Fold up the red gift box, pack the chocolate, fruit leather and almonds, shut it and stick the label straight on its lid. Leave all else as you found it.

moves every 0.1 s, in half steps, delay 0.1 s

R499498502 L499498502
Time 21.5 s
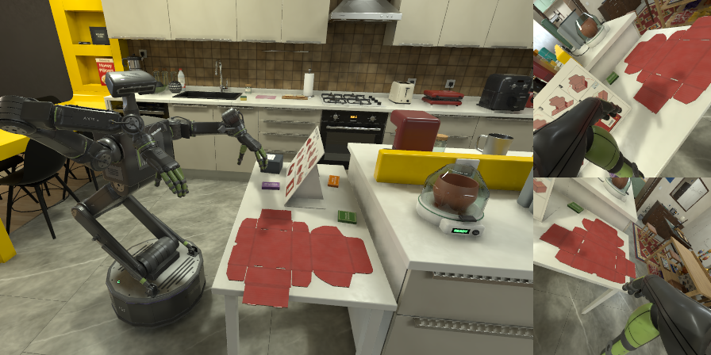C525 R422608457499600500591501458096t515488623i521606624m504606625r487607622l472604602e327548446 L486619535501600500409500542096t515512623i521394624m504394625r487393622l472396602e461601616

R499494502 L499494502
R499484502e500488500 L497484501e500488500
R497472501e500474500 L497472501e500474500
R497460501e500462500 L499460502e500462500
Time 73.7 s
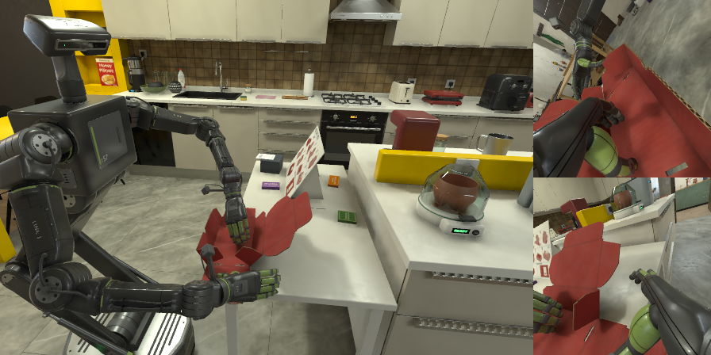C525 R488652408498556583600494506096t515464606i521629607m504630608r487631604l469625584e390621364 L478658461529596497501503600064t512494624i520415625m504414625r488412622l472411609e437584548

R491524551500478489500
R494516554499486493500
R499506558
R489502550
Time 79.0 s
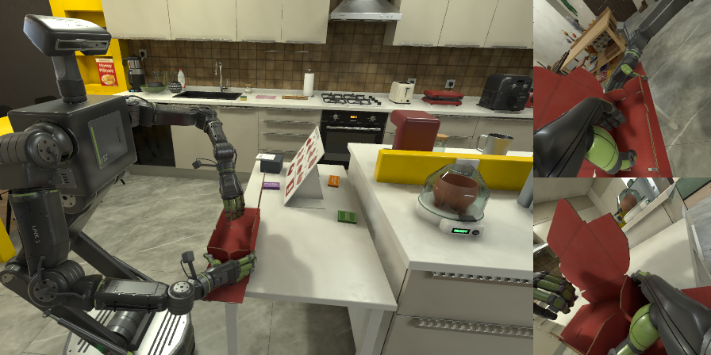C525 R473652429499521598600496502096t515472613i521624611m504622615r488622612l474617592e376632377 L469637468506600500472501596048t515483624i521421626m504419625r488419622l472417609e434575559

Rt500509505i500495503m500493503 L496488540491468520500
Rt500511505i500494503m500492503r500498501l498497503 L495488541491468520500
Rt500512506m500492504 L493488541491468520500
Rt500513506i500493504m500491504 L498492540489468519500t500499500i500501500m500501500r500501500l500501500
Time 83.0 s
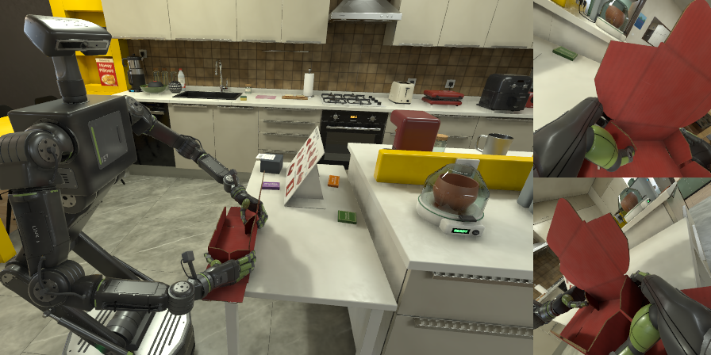C525 R473652429499521598600496502096t515474615i521622613m504622616r488621612l475617593e376632377 L490650471496541409400500504031t515475624i521430625m504427625r488427621l472428609e411610560

Lt502481493i499518495m500509498r500503500l501505500
L501500498t500491497i499520494m500511498r500503500l500502500
Li500519493m500510497r500503500l500502500
Lt500490496i500520493m500511497r500503500
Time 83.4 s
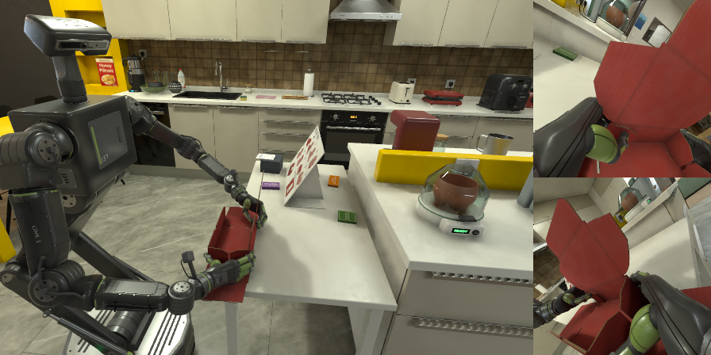C525 R473652429498521598600496503096t515473614i521622613m504621617r488621612l475616593e376632377 L490650471497541409400500504003t517454618i520437624m504435624r488431621l473432609e412610560

Lt500488496i499520493r500503500l500502500
L499502497t500488495i498520492m501511496
Lt500486495i498521492m501511496r500503500
Lt501486494i500521491m501511496l500502500
Lt501485493r500503499
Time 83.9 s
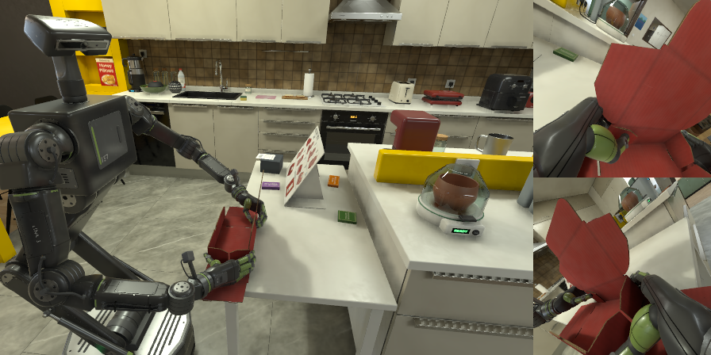C525 R473652429498521598600496503096t515473614i521622613m504621617r488621612l475616593e376632377 L491649471497541409400500504002t516456620i519439625m504438624r488436621l473434609e412610560

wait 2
Lt499485494m500511495l500502500
L495500496t499492497i498510496m500506498r500501500l500501500
L492500499t500500499i499500500m501500500r500500501l500499500
L491502500t500502500i500498500m500498500r500498500l500497500
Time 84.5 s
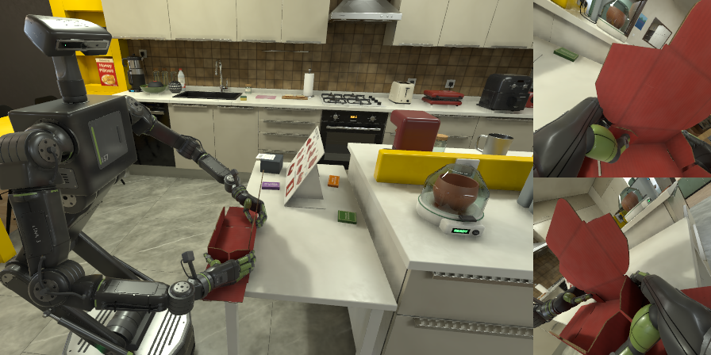C525 R473652429498521598600496503096t515473614i521622613m504621617r488621612l475616593e376632377 L491650471497541409400500504003t516457621i523440625m504438625r488437621l473436609e412610560

L490502502t500504501i501497500m500496500r500496500l500496500
L491502505t499514502i501491499m500491499r500492500l500493500
L492502509t499525503i500486499m500486499r500485500l500489500
L493502516t499527502i499486499m500487499r500485499l501490500
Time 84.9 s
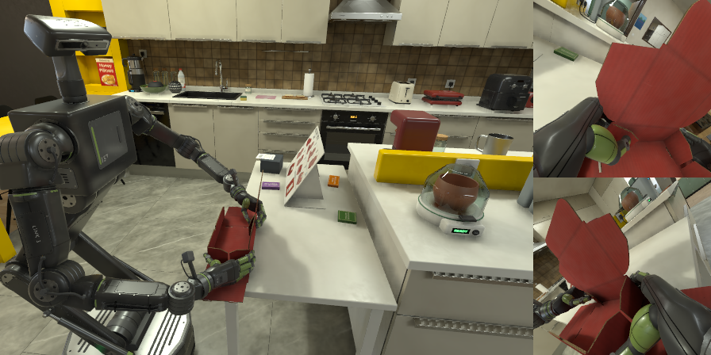C525 R472652429498521598600496503096t515473614i521622613m504621617r488621613l475616593e376632377 L489650472496541409400500504016t516463621i523432625m504431625r487430621l473430609e411610561

L494500519t500516501i498493500m499495500r500493500l500491499
L495500517t500503501i498500501m500501501r500502500l499497500
L496500518i499503501m500503501r500505501l499500500
L498500539503500499500
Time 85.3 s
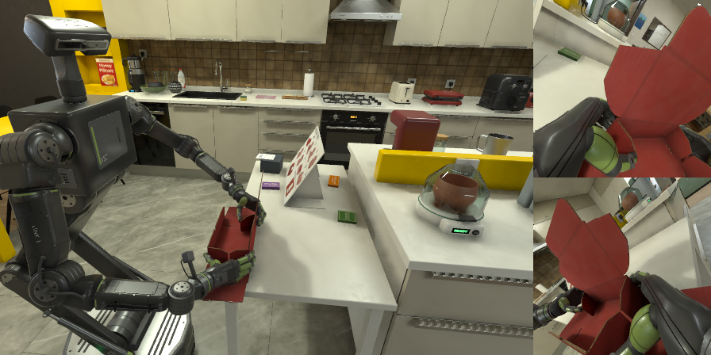C525 R472652429498521598600496503096t515473614i521622613m504621617r488621612l475616593e376632377 L487650475496541409400500504051t515486624i522420625m504421625r487419621l473419609e408610563

L501498572511500500500t500495500m500501500r500501500l500505500
L499494598520500500500t500497500l500504500
L494486600525500498500t500499500i500501500r500499500l500501500
L469486576524500500500t500503500i500499500m500499500r500499500l500496500e484422563
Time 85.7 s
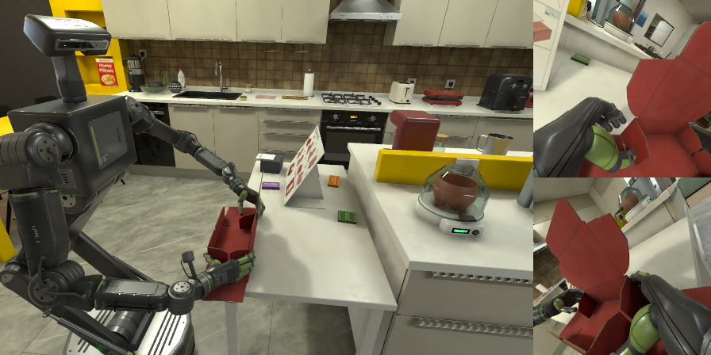C525 R472652429498521598600496503096t515473614i521622613m504621617r488621612l475616593e376632377 L486649492497550413400500504045t515482624i521422626m504421626r487421622l473423609e403601574

L433490543517500501500t500504500i500498500l500495500e470428559
L406496520511500500500e456438551
L396498513509502500500e455442544
L398496514507502499500e456440535
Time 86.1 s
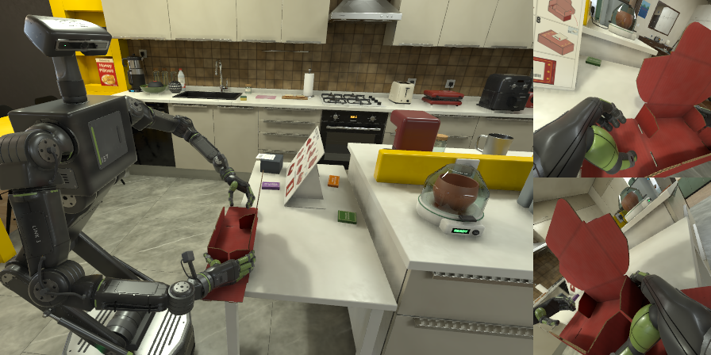C525 R472652429498521598600496503096t515473614i521622613m504621617r488621612l475616593e376632377 L470647501497560420400500504050t515485624i521421626m504421626r487420622l473419609e395586586

L399496512506500501500e460440533
L408496506506500501500e466452522
L424500499506502501500
L437504494506502501500
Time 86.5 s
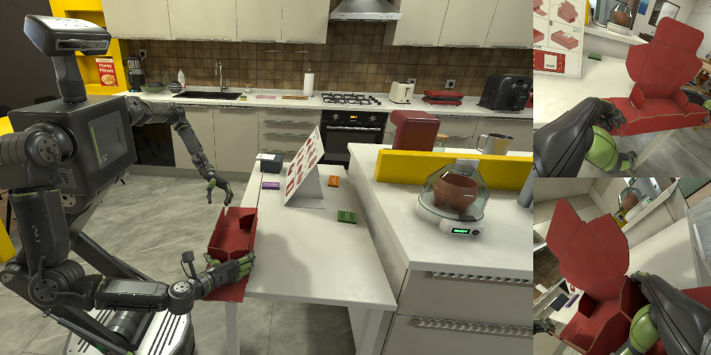C525 R472652429498521598600496503096t515473614i521622613m504621617r488621612l475616593e376632377 L451647504498564423400501503050t515485624i521421626m504421626r487420622l473418609e389577590

L447506492506500501500
L463508469502500501500
L487510435497502503500
L521510431490502502500
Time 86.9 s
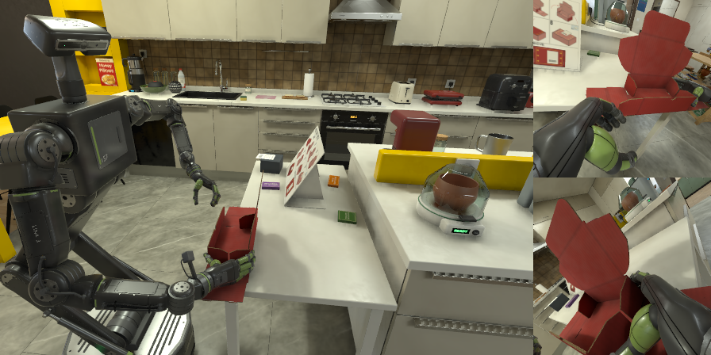C525 R472652429498521598600496503096t515473614i521622613m504621617r488621612l475616593e376632377 L438648499498566425400501504050t515485624i521421626m504421626r487420622l473418609e389577590

L557506459487500501500
L577504483484500502500
L576502485480500502500
L561502476484500502500
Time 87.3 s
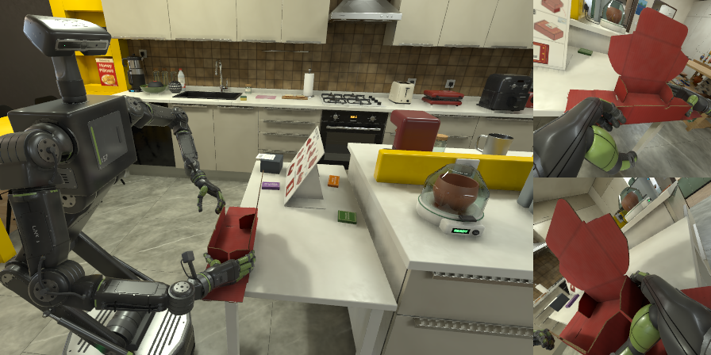C525 R472652429498521598600496503096t515473614i521622613m504621617r488621612l475616593e376632377 L448649491497559419400500504050t515485624i521421626m504421626r487420622l473418609e394584587

L545504461
L530500446t500494500i500505500m500505500r500505500l500505500
L514498434i500504500
L499500432i501504501m500506500r500505500l500505500
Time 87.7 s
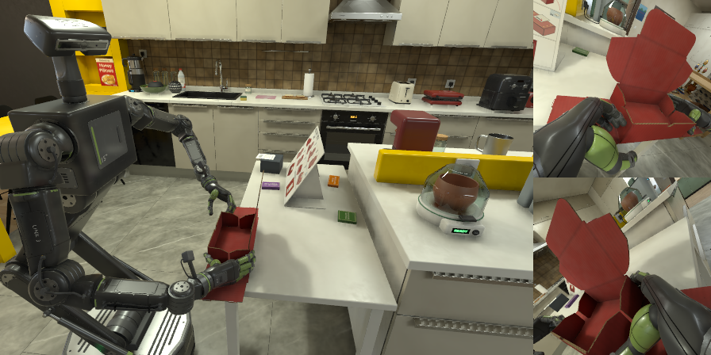C525 R472652429498521598600496503096t515473614i521622613m504621617r488621612l475616593e376632377 L458649484497553415400500504045t515484624i520427625m504422626r487422622l473420609e401590582

L493502447t500496500i500499500m500506500r500505500l500505500
L494502465t500496500m500506500r500505500l500505500
L498500484t500496500i500498500m500506500r500505500l500505500
Lt500496500m500500499r500505500l500505500
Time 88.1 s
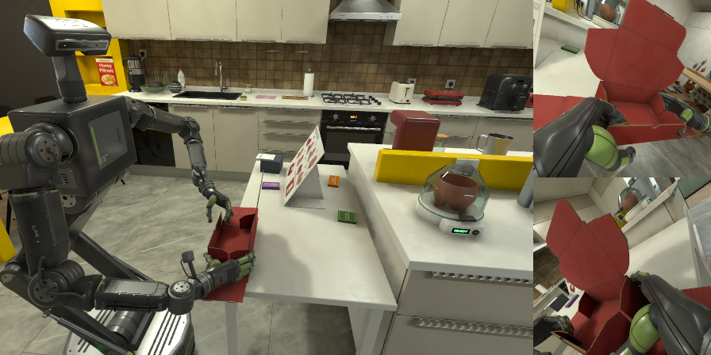C525 R472652429498521598600496503096t515473614i521622613m504621617r488621612l475616593e376632377 L457649472497553415400500504035t515478624i521426625m504430626r487429622l473427609e410592576

L500500500t500496500r500505500l500505500
Lt500495500r500505500l500505500
Lt499495500r500501500l500505500
Lt499495500l500505500
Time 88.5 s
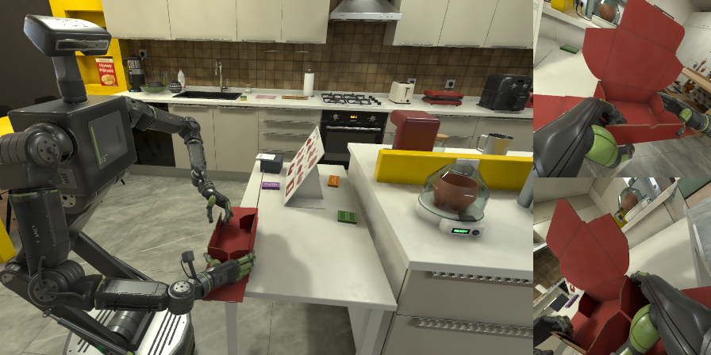C525 R472652429498521598600496503096t515473614i521622613m504621617r488621612l475616593e376632377 L457649472497553415400500504030t516473625i521426626m504430625r487433622l473433609e410591576

L501502498t500496500l500505500
Lt500495500l500499500
Lt500496500l500499500
Lt500496500
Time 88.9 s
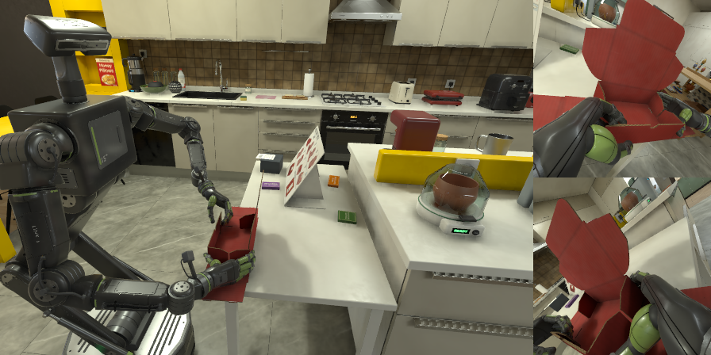C525 R472652429498521598600496503096t515473614i521622613m504621617r488621612l475616593e376632377 L457649472497553415400500504024t515467625i521426626m504430625r487433622l473436610e410591576

L501500498t500496500
Lt500496500
L501500498t500496500
Lt500496500
